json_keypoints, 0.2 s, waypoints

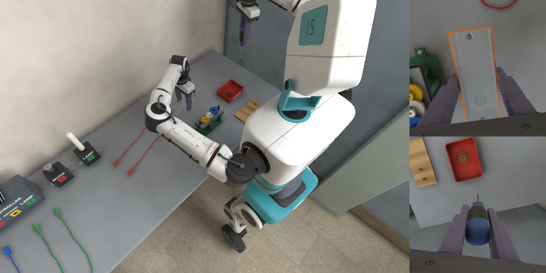R 560 -281 299, -1 -1 -100, 97 -26 0, 29. L 546 107 107, 0 0 -100, 99 12 0, 58. Base. Camera -110 484 1006, 42 -32 -85, -63 -78 -2
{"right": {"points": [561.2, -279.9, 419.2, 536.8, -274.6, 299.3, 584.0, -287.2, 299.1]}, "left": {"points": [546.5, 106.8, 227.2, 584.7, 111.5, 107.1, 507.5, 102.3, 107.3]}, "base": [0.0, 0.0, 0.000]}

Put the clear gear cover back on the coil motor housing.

{"right": {"points": [560.9, -279.9, 419.6, 550.5, -278.3, 299.6, 569.9, -283.4, 299.6]}, "left": {"points": [526.5, 96.4, 267.2, 562.2, 100.9, 147.0, 489.0, 92.2, 147.5]}, "base": [0.0, -0.1, 0.000]}
